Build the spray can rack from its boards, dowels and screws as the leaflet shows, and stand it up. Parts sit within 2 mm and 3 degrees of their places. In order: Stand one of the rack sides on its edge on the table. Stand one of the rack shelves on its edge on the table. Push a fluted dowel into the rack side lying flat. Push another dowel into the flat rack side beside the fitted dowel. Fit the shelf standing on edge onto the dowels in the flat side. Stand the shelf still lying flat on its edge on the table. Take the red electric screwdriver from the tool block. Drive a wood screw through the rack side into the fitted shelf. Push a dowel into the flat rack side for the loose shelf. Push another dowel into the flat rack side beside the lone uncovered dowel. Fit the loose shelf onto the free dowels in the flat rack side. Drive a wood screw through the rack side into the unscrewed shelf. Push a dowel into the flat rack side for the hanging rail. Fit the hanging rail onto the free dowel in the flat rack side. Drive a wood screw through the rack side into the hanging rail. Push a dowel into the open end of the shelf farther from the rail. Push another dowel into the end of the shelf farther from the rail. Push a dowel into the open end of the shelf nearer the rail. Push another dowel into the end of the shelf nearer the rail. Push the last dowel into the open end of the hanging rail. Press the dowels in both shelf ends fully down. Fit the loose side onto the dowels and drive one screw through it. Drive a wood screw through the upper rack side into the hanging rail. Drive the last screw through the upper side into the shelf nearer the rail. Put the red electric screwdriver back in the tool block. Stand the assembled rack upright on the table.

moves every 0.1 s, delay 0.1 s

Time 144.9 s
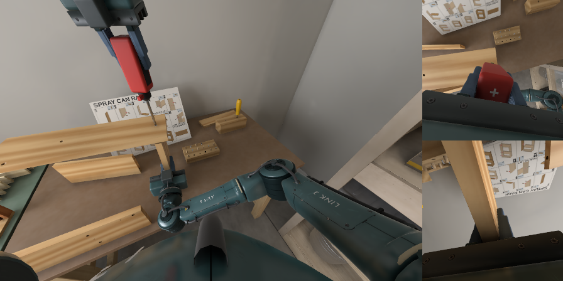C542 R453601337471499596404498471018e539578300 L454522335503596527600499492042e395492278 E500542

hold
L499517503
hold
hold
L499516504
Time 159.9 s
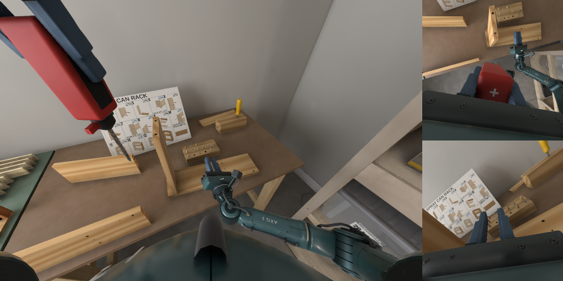C542 R494611347470502595588540526019e581603268 L455514295504596528600498492042e386489259 E500542

R500513527477495485500e502473536
R500513525476494485500e499468539
R501512525476494484500
R501512524476494484500
R501512524476495484500
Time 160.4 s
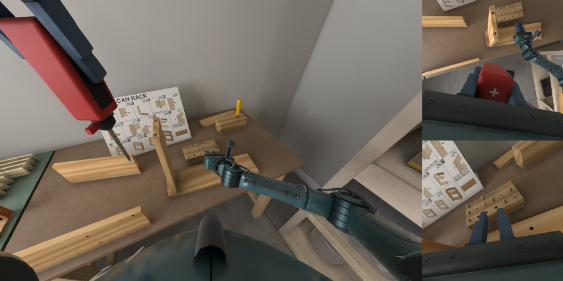C542 R494618361469546583594524522019e581589286 L455515295504596528600498492042e385489259 E500542

R502512523476495484500
R502510522476495485500
R502508519479495487500
R501507516481495488500
R501506513485496490500
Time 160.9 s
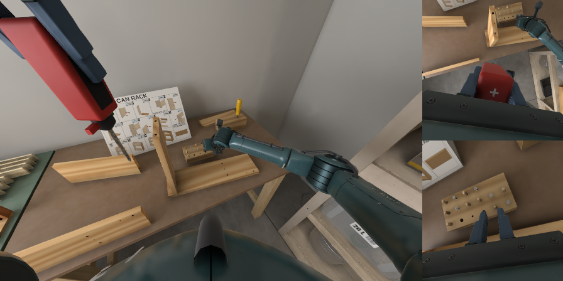C542 R495623373480582554597507525019e569573301 L455515295504596528600498492042e386489259 E500542

R501504510488497493500
R502503506492498495500
R501501504495499497500
hold
hold
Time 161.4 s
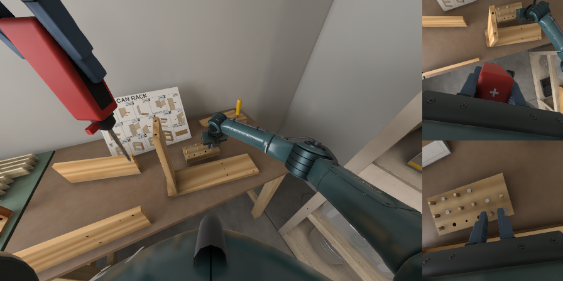C542 R495625378489593536596500529019e556567306 L455515295504596528600498492042e386489259 E500542

hold
hold
R499506499
R497512499
R497514499
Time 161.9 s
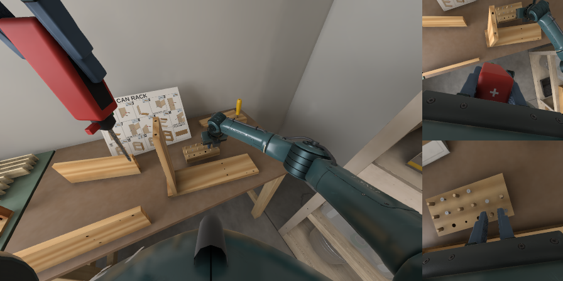C542 R495627378489593536596500529019e555567306 L455515295504596528600498492042e386489259 E500542

R499511499
R500507500
hold
hold
R500499500501500500481
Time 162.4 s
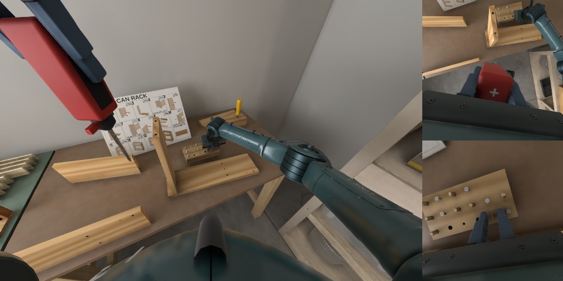C542 R494631378489593536596500529019e553569305 L455515295504596528600498492042e386489259 E500542

hold
R501500499500500500500
hold
R500500500
hold
hold
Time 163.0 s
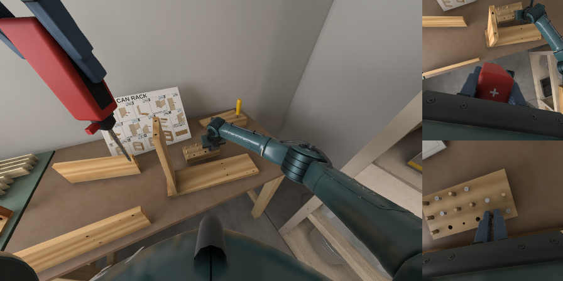C542 R495630378489593536596500529006e554569305 L455515295504596528600498492042e386489259 E500542

hold
R500494500
R500487499
R502477496e512489504
R506472490
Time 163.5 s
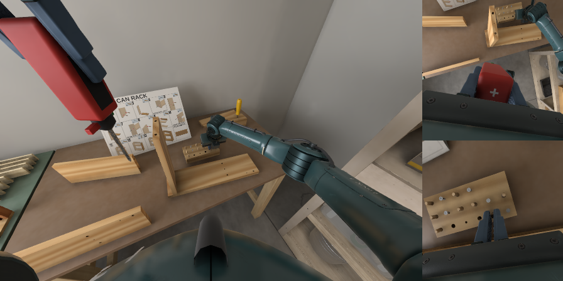C542 R495625377489592536596500529006e556567306 L455515295504596528600498492042e386489259 E500542

R512469479
R518472467
R522480461
R522491460
R521506462
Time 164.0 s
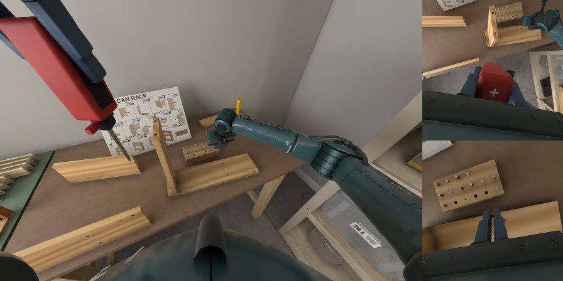C542 R504613361489592537596500529006e575566303 L455515295504596528600498492042e385489259 E500542

R520519464e529509486
R517526468
R515527472499500500500
R512523478
R510518483
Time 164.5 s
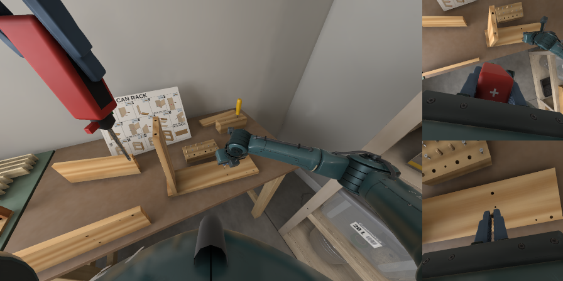C542 R512623347489593536596500529006e586570297 L455514295504596528600498492042e386489259 E500542

R506512489
R503508493
R502503497
R501501499
hold
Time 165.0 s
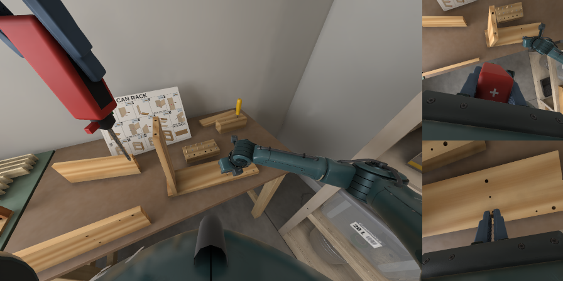C542 R514628342489593536596500529006e590573293 L455514295504596528600498492042e386489259 E500542

hold
R499504501
R499509501
R499512501
R500510500
R500506500
